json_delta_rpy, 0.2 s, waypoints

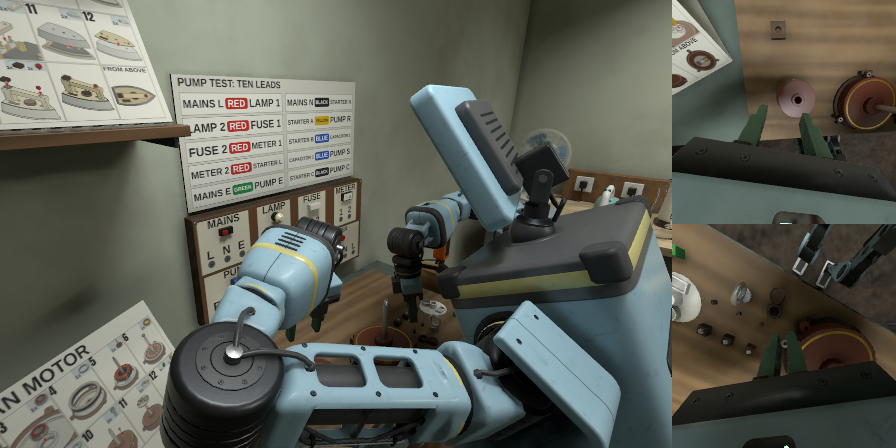R 382 -103 98, -15 -6 -99, -64 76 5, 10. L 422 252 220, 25 -7 -97, -26 -97 0, 45. Base. Camera -31 664 651, 63 -70 -33, -74 -67 1

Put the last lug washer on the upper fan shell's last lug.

{"right": {"position": {"x": -20.7, "y": 20.0, "z": -5.5}, "rotation": {"roll": 0.4, "pitch": 0.3, "yaw": 16.9}, "grip": 0.00}, "left": {"position": {"x": -0.1, "y": 0.0, "z": -0.5}}, "base": {"forward": -0.1, "left": 0.0, "turn_left": 0.0}}
